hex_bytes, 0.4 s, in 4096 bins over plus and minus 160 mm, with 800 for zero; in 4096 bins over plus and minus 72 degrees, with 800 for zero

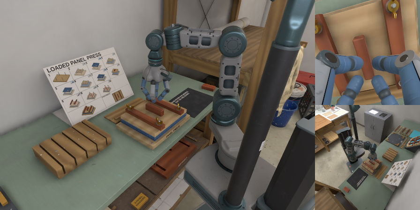R -3 507 861, 0 100 -1, -99 0 15, 26, tips 0 -23 157, 23 0 157, 0 23 157, -23 0 157. Base. Camera 666, 1 54 84, 100 -2 0

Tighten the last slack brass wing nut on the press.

6238937BF806806477D64800800800800800800800800800800800800800800800
